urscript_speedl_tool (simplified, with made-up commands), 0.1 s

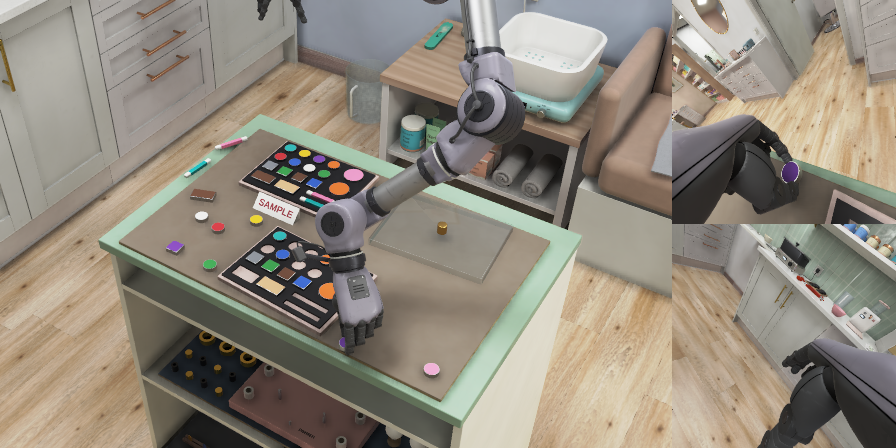R -140 1118 2164, 0 100 0, -97 0 23, 96, tips 15 -12 123, 26 105 124, 5 106 125, -16 106 122, -40 102 103. L 28 1193 1066, 0 100 0, -30 0 95, 12, tips 15 -28 124, 22 -66 125, 5 -44 71, -11 -40 63, -27 -38 57. Base. Camera 1222, 0 65 76, 100 0 0

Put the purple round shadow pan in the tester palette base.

right: speedl(in_tool([0.000, 0.000, 0.000, 0.00, 0.00, 0.00]), a=5)
right: rq_move(0)
right: set_thumb([0.000, 0.000, 0.000])
right: set_index([0.000, 0.000, 0.000])
right: set_middle([0.000, 0.000, 0.000])
right: set_ring([0.000, 0.000, 0.000])
right: set_little([0.000, 0.000, 0.000])
left: speedl(in_tool([0.001, 0.072, -0.102, 0.00, 0.01, 0.08]), a=5)
left: rq_move(255)
left: set_thumb([0.000, 0.000, 0.000])
left: set_index([0.000, 0.000, 0.000])
left: set_middle([0.000, 0.000, 0.000])
left: set_ring([0.000, 0.000, 0.000])
left: set_little([0.000, 0.000, -0.016])
set_base([0.000, 0.000, 0.00])
